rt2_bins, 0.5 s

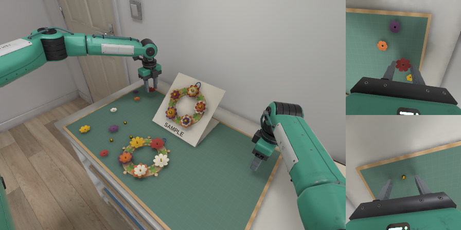R 744 -263 49, 0 0 -100, -100 -4 0, 64. L 750 338 71, 0 0 -100, 100 -3 0, 42. Base. Camera 266 -315 574, 53 54 -65, 72 -70 1

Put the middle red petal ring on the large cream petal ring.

0 128 128 128 128 128 128 107 120 123 130 128 128 126 158 128 128 128
